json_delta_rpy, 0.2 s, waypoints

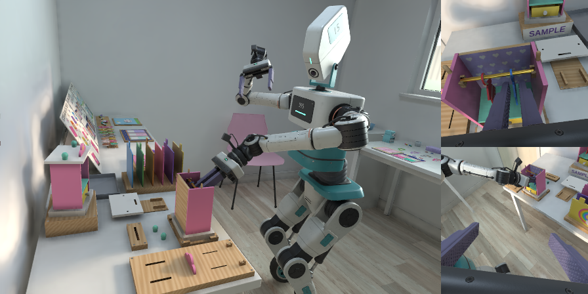R 346 -81 1178, 23 73 -64, 77 -54 -35, 128. L 656 348 878, 78 17 -61, 21 -98 0, 16. Base. Camera 784 1212 1305, -22 -93 -29, -98 20 9

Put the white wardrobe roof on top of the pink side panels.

{"left": {"position": {"x": -4.6, "y": -0.9, "z": 2.5}}, "base": {"forward": 0.2, "left": 0.0, "turn_left": 0.0}}
